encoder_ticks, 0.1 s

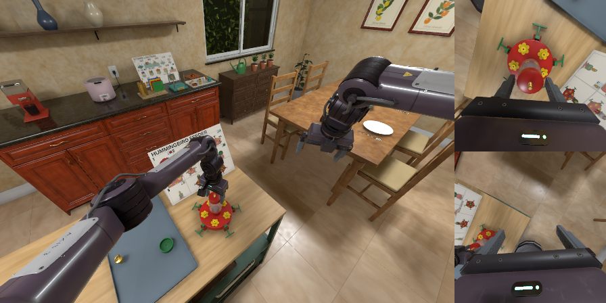R joints 134 53 -131 100 -74 9 155, 549 -342 413, 27 -11 -96, -39 -92 -1, 110. L joints 68 -1 -72 37 -82 -27 90, 574 17 156, 0 0 -100, 54 84 0, 64. Torso joints 906. Base. Camera 142 -9 804, 75 -5 -66, -7 -100 0
3572,2647,557,3184,1211,2146,3807,110,2820,2035,1226,2468,1120,1735,3069,64,906,0,0,2048

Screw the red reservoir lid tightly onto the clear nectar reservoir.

3572,2647,557,3184,1211,2146,3807,110,2801,2030,1285,2458,1110,1678,3354,64,906,0,0,2048
